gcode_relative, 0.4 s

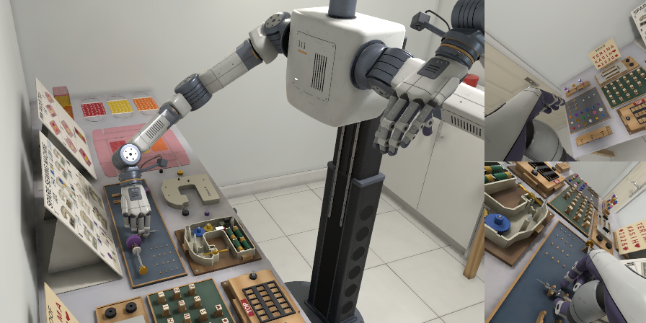R 587 -130 28, 1 5 -100, 16 99 5, 9, tips 15 30 124, 15 64 125, 7 44 74, -10 41 66, -21 40 59. L 320 473 535, 0 0 -100, -100 0 0, 96, tips 15 12 123, 21 -106 124, 4 -106 125, -13 -107 122, -28 -104 102. Base. Camera 939 921 859, -48 -74 -48, -85 53 4

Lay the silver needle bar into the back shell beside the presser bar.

T1 G91 G1 X0.0 Y0.0 Z0.0 A0.0 B0.0 C0.0 S0.0
T1 M100 (thumb) 0.0 3.8 0.0
T1 M100 (index) 0.1 -6.5 0.2
